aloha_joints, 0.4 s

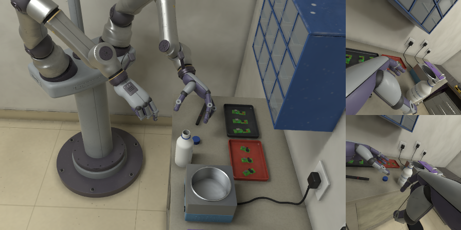R joints -11 28 112 -93 11 94, 612 -117 107, 9 22 -97, 100 2 10, 30, tips 17 16 136, 26 87 138, 5 37 99, -11 31 88. L joints -19 45 88 26 -16 39, 712 5 119, 45 -80 -39, -84 -53 13, 92, tips 17 3 137, 27 -105 139, 5 -106 138, -17 -106 134. Camera 1283 -655 952, -51 50 -70, 67 74 5
[-0.338, 0.793, 1.538, 0.455, -0.285, 0.681, 0.87, 0.017, 0.003, 0.137, 0.027, -0.105, 0.139, 0.005, -0.106, 0.138, -0.017, -0.106, 0.134, -0.187, 0.486, 1.947, -1.619, 0.193, 1.642, 0.28, 0.017, 0.016, 0.136, 0.026, 0.087, 0.138, 0.005, 0.037, 0.099, -0.011, 0.031, 0.088]

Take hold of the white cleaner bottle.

[-0.394, 0.971, 1.440, 0.310, -0.537, 0.868, 0.87, 0.017, 0.003, 0.137, 0.028, -0.105, 0.138, 0.005, -0.106, 0.138, -0.017, -0.106, 0.134, -0.249, 0.474, 1.897, -1.230, 0.392, 1.165, 0.28, 0.017, 0.015, 0.136, 0.026, 0.087, 0.138, 0.005, 0.037, 0.099, -0.011, 0.031, 0.088]
